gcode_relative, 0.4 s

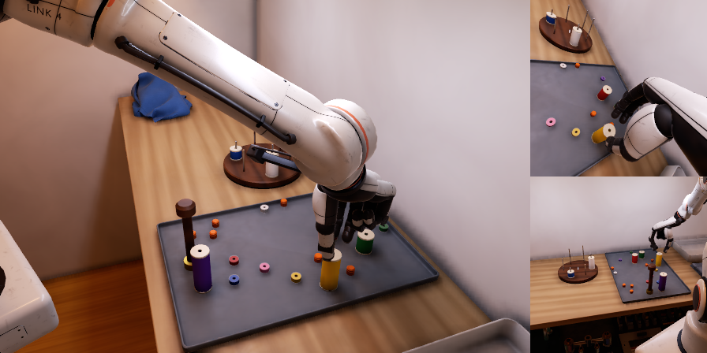R 593 -348 118, -1 0 -100, 96 30 -1, 39, tips 21 36 177, 34 96 178, 9 97 178, -14 57 94, -31 56 85. Base. Camera 112 -676 603, 58 62 -53, 73 -68 1

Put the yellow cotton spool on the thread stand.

G91 G1 X-0.4 Y0.9 Z-22.8 A0.0 B0.0 C0.0 S38.6
